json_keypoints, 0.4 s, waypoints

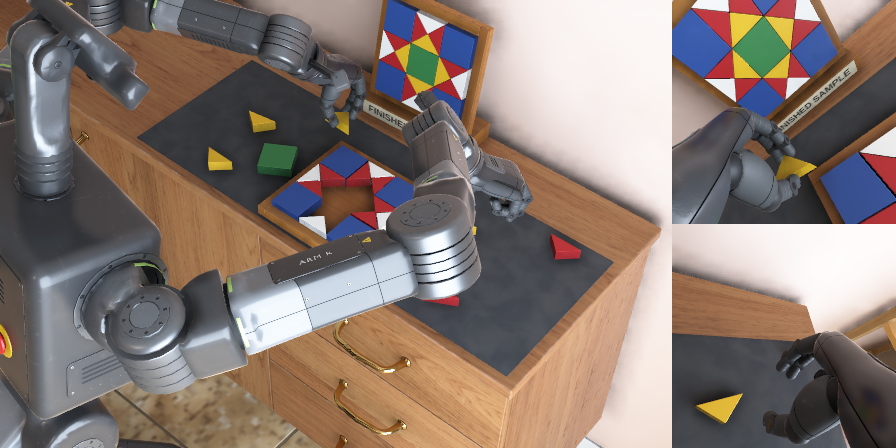R 662 -167 74, -1 1 -100, 90 -43 -1, 46, tips 15 16 124, 24 78 125, 6 77 125, -10 41 66, -22 39 59. L 632 153 74, 0 0 -100, -100 -10 0, 19, tips 15 -30 124, 23 -64 125, 6 -64 125, -10 -42 57, -22 -42 52. Camera -265 -959 1292, 43 54 -72, 78 -63 0
{"right": {"points": [663.3, -167.7, 193.7, 632.3, -152.7, 74.0, 692.3, -181.3, 73.4], "thumb": [14.8, 16.0, 124.0], "index": [23.8, 77.8, 125.2], "middle": [6.0, 77.2, 125.2], "ring": [-10.2, 40.9, 65.6], "little": [-21.7, 38.7, 59.4]}, "left": {"points": [631.8, 153.0, 194.1, 612.2, 150.6, 74.1, 651.0, 154.5, 74.0], "thumb": [15.2, -30.1, 123.5], "index": [23.2, -64.2, 125.0], "middle": [6.4, -64.0, 125.1], "ring": [-10.4, -41.8, 57.2], "little": [-21.8, -41.5, 52.1]}}

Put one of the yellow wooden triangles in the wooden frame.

{"right": {"points": [729.0, -244.7, 182.0, 705.3, -221.4, 62.1, 752.6, -267.9, 62.0], "thumb": [14.9, 16.0, 124.0], "index": [23.8, 77.9, 125.2], "middle": [6.0, 76.9, 125.2], "ring": [-10.2, 40.0, 65.9], "little": [-21.4, 38.8, 59.7]}, "left": {"points": [590.3, 58.9, 185.3, 578.3, 56.5, 65.4, 602.3, 60.4, 65.3], "thumb": [15.3, -35.1, 122.3], "index": [22.9, -61.8, 124.5], "middle": [6.4, -60.7, 123.7], "ring": [-10.6, -41.9, 57.1], "little": [-21.4, -41.5, 52.0]}}
